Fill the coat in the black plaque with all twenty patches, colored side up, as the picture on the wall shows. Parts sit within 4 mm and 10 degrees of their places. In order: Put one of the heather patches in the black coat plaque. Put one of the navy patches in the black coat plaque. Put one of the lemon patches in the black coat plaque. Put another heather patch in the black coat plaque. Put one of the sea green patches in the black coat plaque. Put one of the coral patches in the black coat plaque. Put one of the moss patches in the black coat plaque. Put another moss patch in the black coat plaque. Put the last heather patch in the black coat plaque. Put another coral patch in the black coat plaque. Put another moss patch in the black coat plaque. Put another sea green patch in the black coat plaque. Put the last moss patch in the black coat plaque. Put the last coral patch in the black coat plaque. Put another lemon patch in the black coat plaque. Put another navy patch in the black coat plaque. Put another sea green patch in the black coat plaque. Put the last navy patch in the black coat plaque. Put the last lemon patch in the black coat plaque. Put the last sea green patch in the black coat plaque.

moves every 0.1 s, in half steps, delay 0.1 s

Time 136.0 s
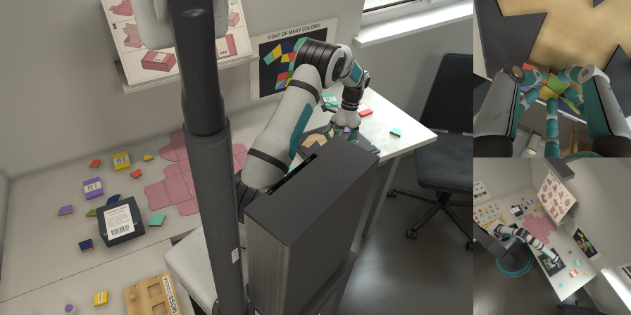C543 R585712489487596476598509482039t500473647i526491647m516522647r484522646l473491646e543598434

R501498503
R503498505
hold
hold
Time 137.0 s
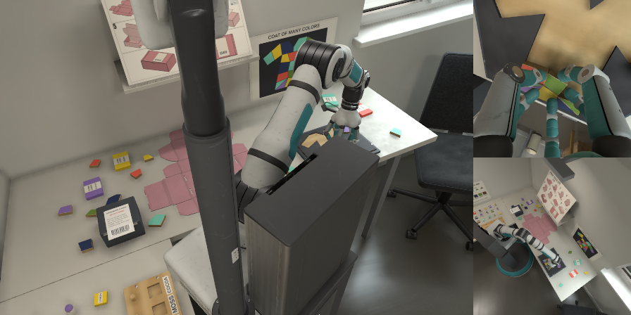C543 R585713490487596476598509482039t500473647i526491647m516522647r484522646l473491646e543598434

hold
hold
R498488499
R496478499t500498500i502500500m501501500r499501500l499500500
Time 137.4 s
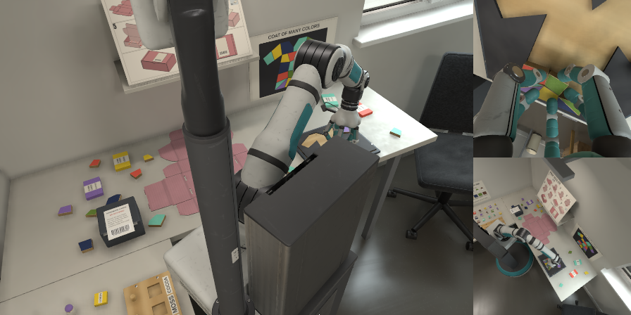C543 R585712490487596476598509482039t500473647i526491647m516522647r484522646l473491646e543598434

R487476496500498500500t500495500i505499500m503504500r497504500l496499500
R473482491502496501500
R448490485504492501500r498503500l497499500
R423496479504488501500
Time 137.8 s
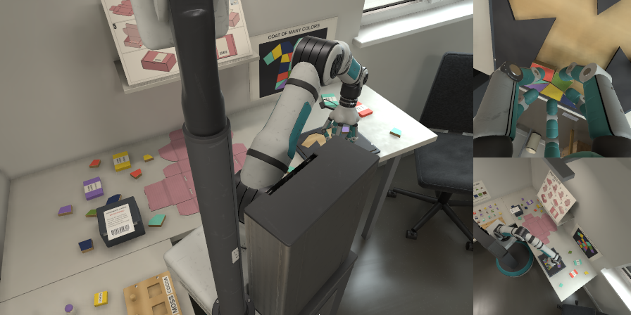C543 R581708489487596476598509484047t500468647i530491647m518525647r481525646l470490646e539593432

R398498472504484501500
R382498469506482502500
R375498465507480504500
R373496464505480504500
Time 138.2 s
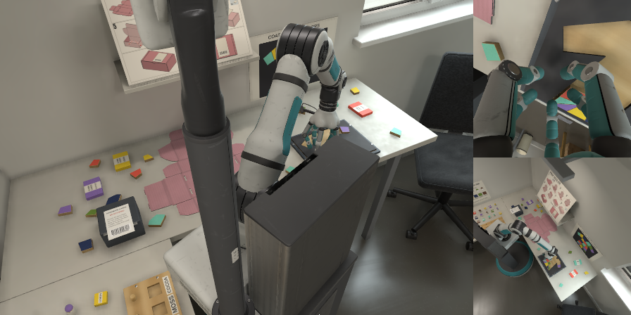C543 R558708483489597479599510496048t500468647i531490647m519526647r481526646l469490646e527582426

R373498464505480504500
R373498464505480504500
R375498465506482502500
R374498467506482502500
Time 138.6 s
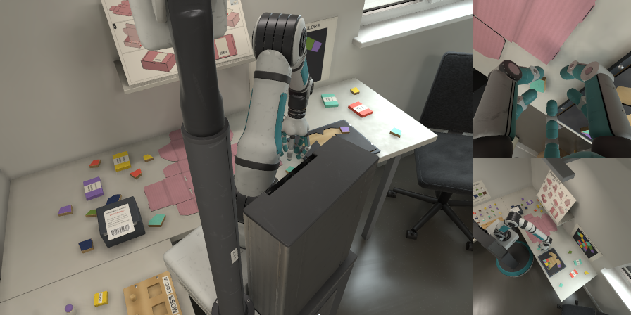C543 R531708476491598481599512512048t500468647i531490647m519526647r481526646l469490646e514574418

R372498466505480504500
R372498466505480504500
R375498465505480504500
R375498465505480504500
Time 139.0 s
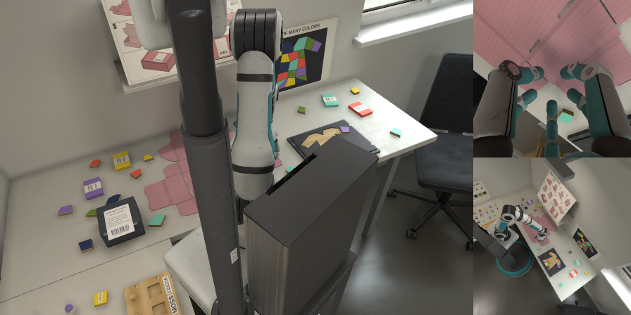C543 R503708468492598484596512527048t500468647i531490647m519526647r481526646l469490646e503569411

R374498467505482504500
R374498467505482504500
R372498466505480504500
R372498466506480502500
